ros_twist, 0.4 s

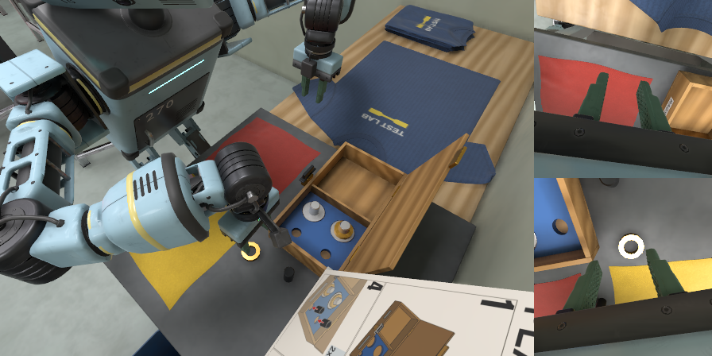R 550 -157 945, 4 1 -100, 2 -100 -1, 55. L 420 234 997, 0 0 -100, 100 -1 0, 36. Base. Camera 718 -310 1464, -38 44 -81, 77 63 -2

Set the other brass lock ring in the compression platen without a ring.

right_twist: {linear: {x: -0.032, y: -0.036, z: -0.024}, angular: {x: -0.01, y: 0.05, z: -0.08}}
right_gripper: {position: 0.055}
left_twist: {linear: {x: 0.001, y: 0.001, z: 0.000}, angular: {x: 0.00, y: 0.00, z: 0.00}}
left_gripper: {position: 0.036}
cmd_vel: {linear: {x: 0.000, y: 0.000}, angular: {z: 0.000}}
